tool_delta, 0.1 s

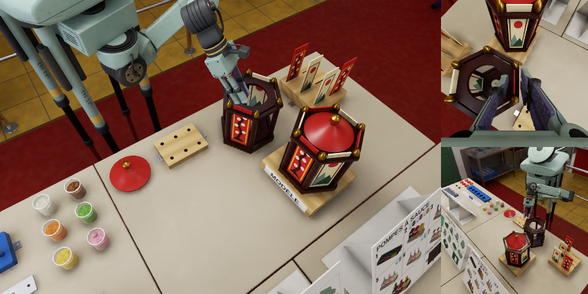R 73 636 601, 48 84 -24, -42 -2 -91, 24. Base. Camera 902, 1 84 55, 100 -2 0

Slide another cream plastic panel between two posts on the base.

R500500500 B500506500
